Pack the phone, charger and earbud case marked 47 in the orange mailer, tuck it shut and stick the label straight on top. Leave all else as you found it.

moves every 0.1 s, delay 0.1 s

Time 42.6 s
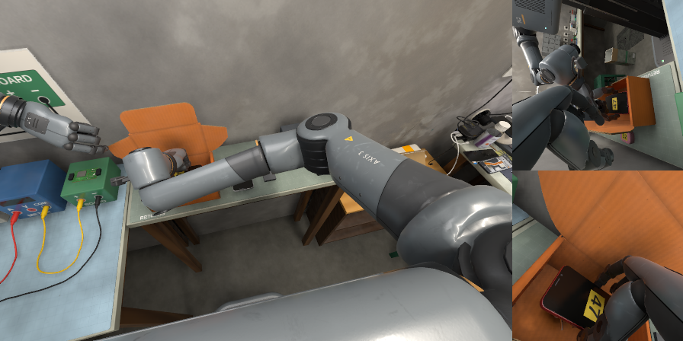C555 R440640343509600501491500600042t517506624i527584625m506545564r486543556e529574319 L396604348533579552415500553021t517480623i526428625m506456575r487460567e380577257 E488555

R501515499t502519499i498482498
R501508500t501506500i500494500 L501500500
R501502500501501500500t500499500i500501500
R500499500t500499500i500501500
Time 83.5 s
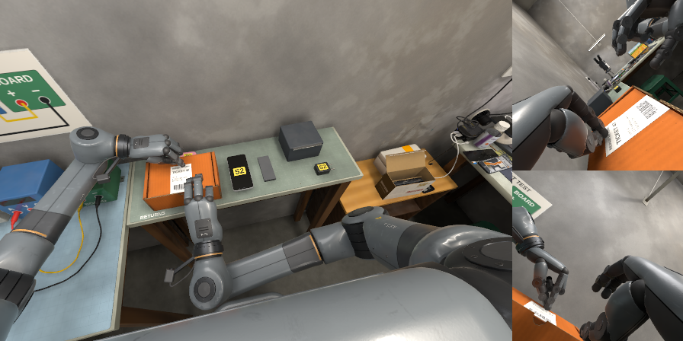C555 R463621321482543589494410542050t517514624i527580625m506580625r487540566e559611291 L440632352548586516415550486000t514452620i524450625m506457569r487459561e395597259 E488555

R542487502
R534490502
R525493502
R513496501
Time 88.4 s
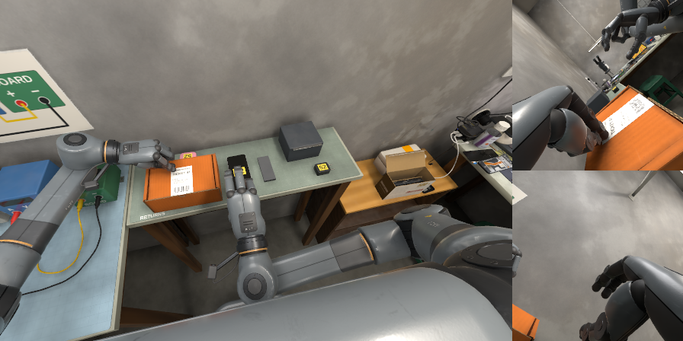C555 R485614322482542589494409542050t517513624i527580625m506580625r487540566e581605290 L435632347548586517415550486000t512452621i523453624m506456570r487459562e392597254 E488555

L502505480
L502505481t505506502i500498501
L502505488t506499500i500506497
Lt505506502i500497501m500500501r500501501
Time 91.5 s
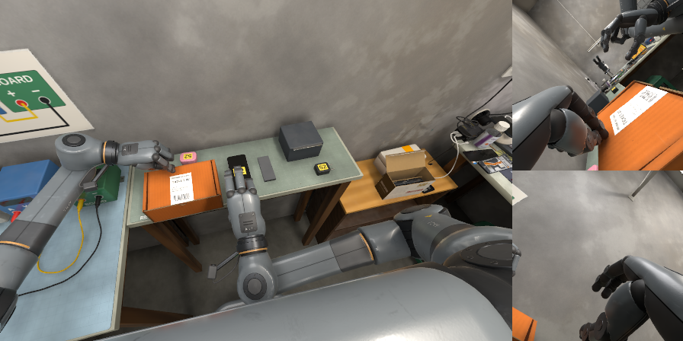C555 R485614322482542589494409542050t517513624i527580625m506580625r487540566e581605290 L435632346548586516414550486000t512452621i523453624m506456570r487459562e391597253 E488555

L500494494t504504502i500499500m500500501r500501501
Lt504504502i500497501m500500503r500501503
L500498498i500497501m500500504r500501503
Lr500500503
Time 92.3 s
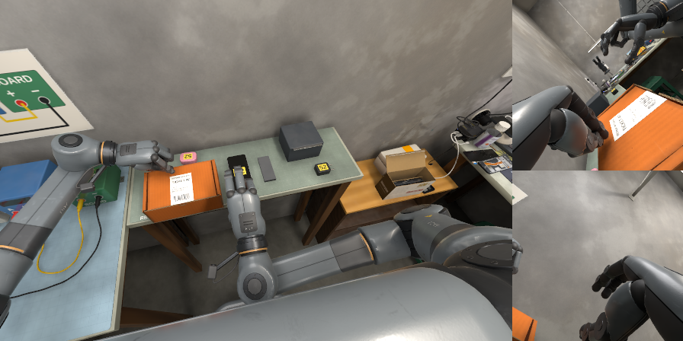C555 R485614322482542589494409542050t517513624i527580625m506580625r487540566e581605289 L435630344548587516414550486000t513455622i524452624m506456574r487460566e390596251 E488555

Lt504501500i500501500
Lt503500500i500502499m500500498r500500498
L515500495t503501500m500500497r500500497
L535501488i500501500m500500497e505511489
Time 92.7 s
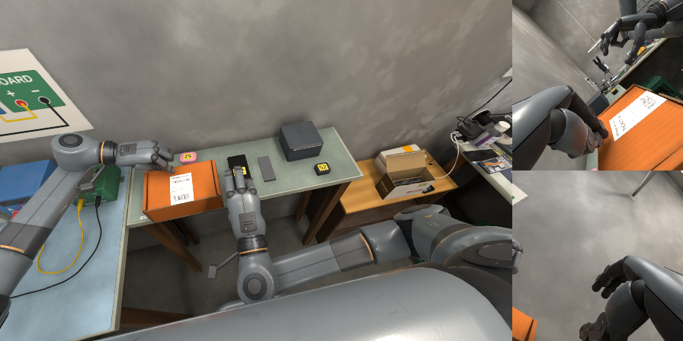C555 R485614322482542589494409542050t517513624i527580625m506580625r487540566e581605290 L435630344548587516414550486000t513455622i524451624m506456574r487460566e390596251 E488555

L533505488t503501500m500500497r500499498
L515508494r500499498
L502507499t502501500i500501500
Li500499500
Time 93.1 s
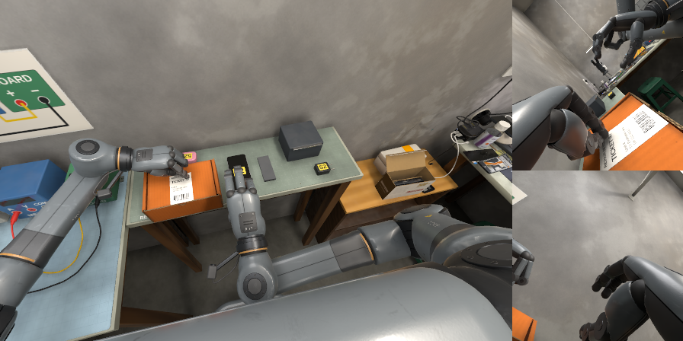C555 R485614322482542589494409542050t517513624i527580625m506580625r487540566e581605290 L446631340547587516414550486000t513455621i524451624m506456570r487459562e392599248 E488555

Lt503500500i500504499
Lt503494498i499510496m500500499r500500499
Lt504491497i499512494m500500497r500500497
Lt504494498i499512494
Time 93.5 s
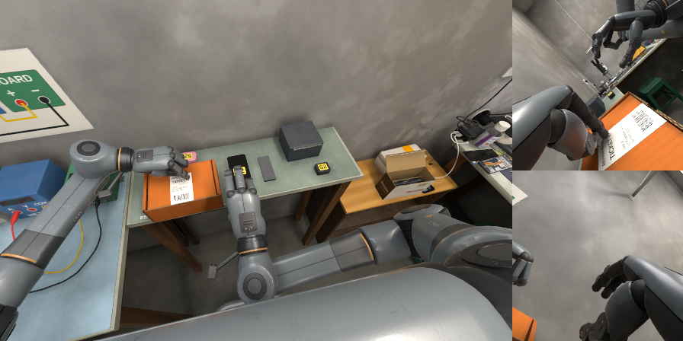C555 R485614322482542589494409542050t517513624i527580625m506580625r487540566e581605290 L446632340548586516414550486000t512453620i523453624m506456569r487459561e392600248 E488555

Lt504499501i499506498m500500498
Lt505500501m500500501r500500501
Lr500500502
Lm500500502
L499500500t505499501
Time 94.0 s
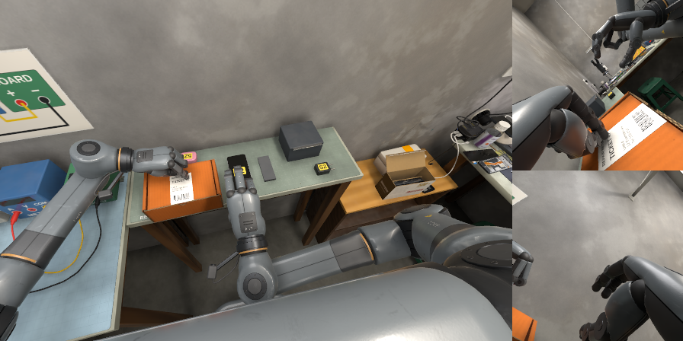C555 R485614322482542589494409542050t517513624i527580625m506580625r487540566e581605290 L446632340548586516414550486000t512452620i523453624m506456568r487459560e392600248 E488555

L500496500r500500501
L501495490t505498500i500504498
L504497476t505498500i500502499m500500501
L505502477t505496499i499505498
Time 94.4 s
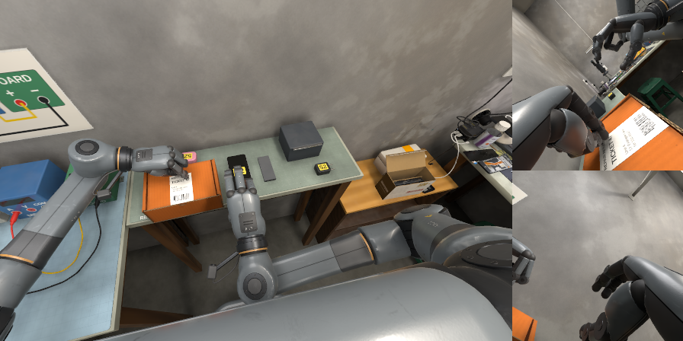C555 R485614322482542589494409542050t517513624i527580625m506580625r487540566e581605289 L446630338548587516414550486000t512454622i523453624m506456569r487459561e391599246 E488555

L503507489t505494498i499508497m500500499r500500499
L500508499m500500498
L500505502t504504502i500498501m500500499
L501503501500500500500t504506503i500497501m500501502r500501502
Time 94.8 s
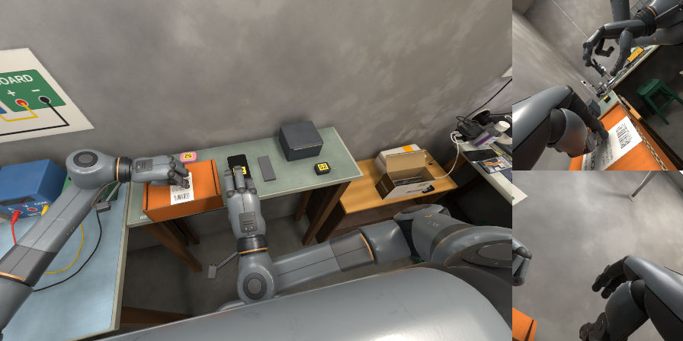C555 R485614322482542589494409542050t517513624i527580625m506580625r487540566e581605290 L448632333548586516414550486000t513452621i523453624m506456568r487459561e390600241 E488555

Lt504505502m500501504r500501504
Lt505502501i500502499m500500504
Li500502499m500500503r500500503
Li500502499r500500501
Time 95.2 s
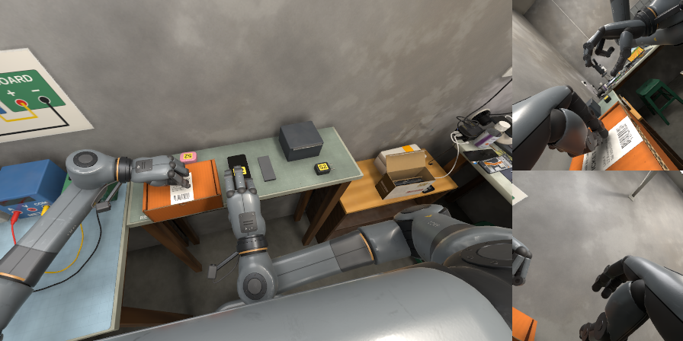C555 R485614322482542589494409542050t517513624i527580625m506580625r487540566e581605290 L448632333548586516415550486000t513453621i524452624m506456572r487460564e390600241 E488555

Lt504505502i500498501m500500501r500500501
Lm500500501r500500501
Lt504504502m500500502
L500500501t504502501i500502499m500499500r500500499
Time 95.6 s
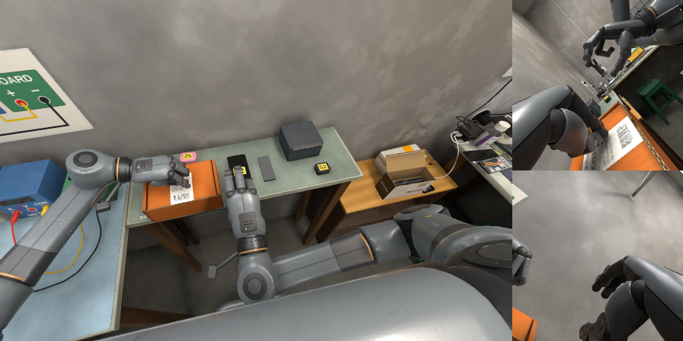C555 R485614322482542589494409542050t517513624i527580625m506580625r487540566e581605290 L448632333548586516415550486000t513453621i524450625m506456573r487460566e390600241 E488555

L500496501t504500500i500504498m500500499
L494495499t503502501i500501500m500500497r500500498
L485497497t503504501i500495502m500500499r500500499
L486502496t503504501m500500501r500500501
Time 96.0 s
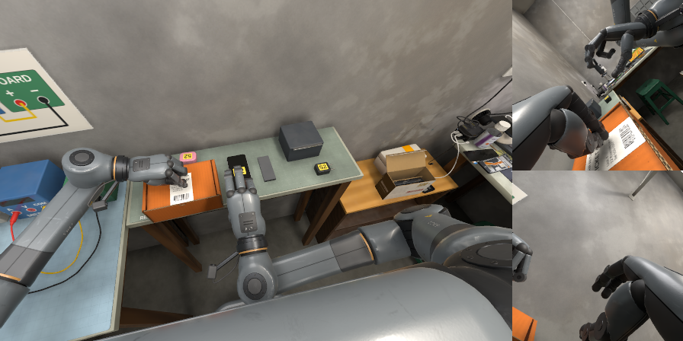C555 R485614322482542589494409542050t517513624i527580625m506580625r487540566e581605289 L446630332548587516414550486000t512455622i523453624m506456572r487460564e390599240 E488555

L494507498t503503500i500497501m500500502r500500502
R500500500 L499507500t503500500i500501500m500501500r500500501
L501505500t502497499i499506498m500500498r500500498
Lt503492497i499512495m500500497r500500497
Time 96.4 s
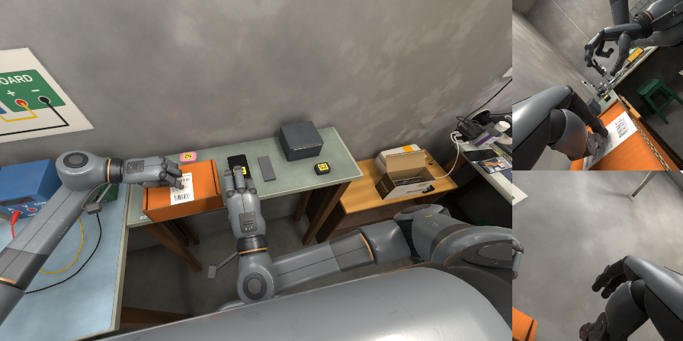C555 R485614322482542589494409542050t517513624i527580625m506580625r487540566e581605290 L443632332548586516415550486000t513454621i524450625m506457572r487460565e389599239 E488555

Lt503490496i499514494m500500497r500500497
L502503501t503492497i499511495m500500497r500500497
Lt504494498i499508496m500500497r500500497
Lt504499500i500506497m500500497r500500497
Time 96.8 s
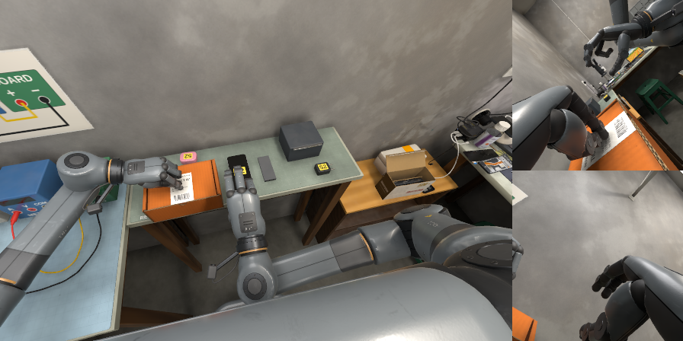C555 R485614322482542589494409542050t517513624i527580625m506580625r487540566e581605290 L443632332548586516414550486000t512453620i523453624m506456569r487460561e389599239 E488555

Lt504500501i499505498r500499499
Li500503499m500499500
Lt505498500i500504498m500500501r500499501
L500500500t505497500i500506498
L500495500t505496500i500508497
L494494499t505494499i499510496m500500499
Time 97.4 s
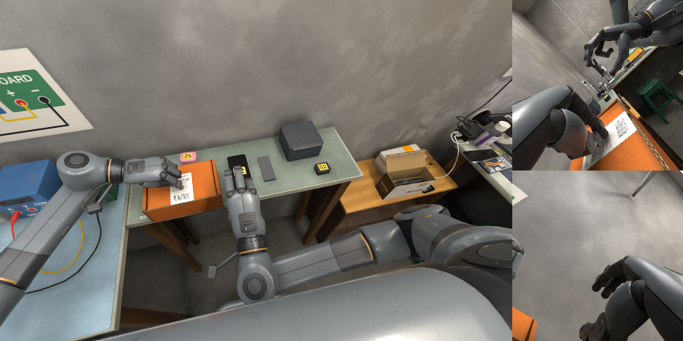C555 R485614322482542589494409542050t517513624i527580625m506580625r487540566e581605290 L443632332548586516414550486000t513453621i524451624m506456568r487458560e389599239 E488555

L484496496t505495499i499507497r500500499
L485503496t505497500i500504498r500500499
L494508498t504497499m500500501r500501500
L499508500t504501500i500501500m500500498r500500499
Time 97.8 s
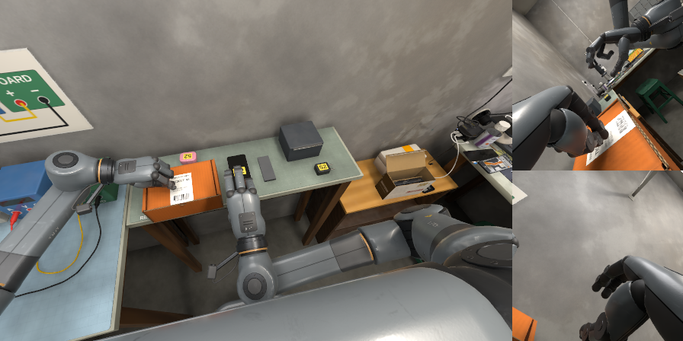C555 R485614322482542589494409542050t517513624i527580625m506580625r487540566e581605290 L439631331548586516414550486000t512454622i524452624m506456567r487458559e388597238 E488555

Lt503502500i500501500m500500501r500500501
Lm500500501
Li500503499m500500502
L502503500t503497499i499508497
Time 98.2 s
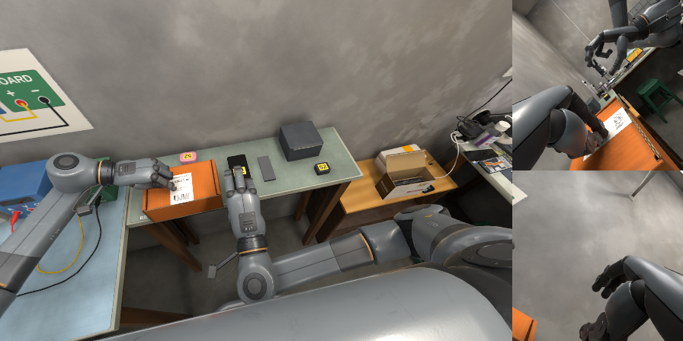C555 R485614322482542589494409542050t517513624i527580625m506580625r487540566e581605290 L438632331548586516415550486000t513453621i524450625m506456568r487459560e388598238 E488555

Lt503500500i500505498m500500497r500499498
Lt502503501i500501500m500500498
Lt503504501i500499500m500500501r500500501
Lt504500500i500503499m500500503r500501503
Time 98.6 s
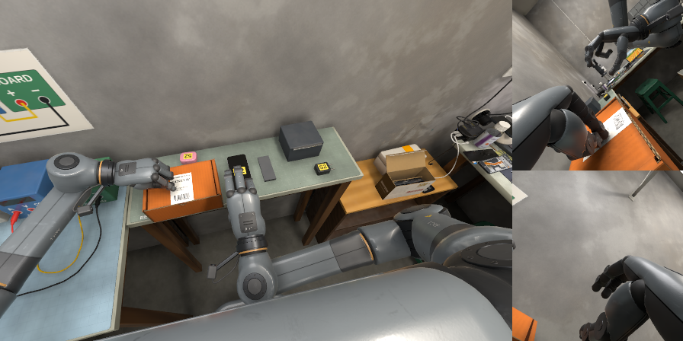C555 R485614322482542589494409542050t517513624i527580625m506580625r487540566e581605290 L438632331548586516415550486000t512454621i524452624m506456566r487458559e388598238 E488555

Lt505491497i499511495m500500501r500501501
Li499511495m500500498r500500499
Lt505491498m500500497r500500497
Lt505495500r500499498
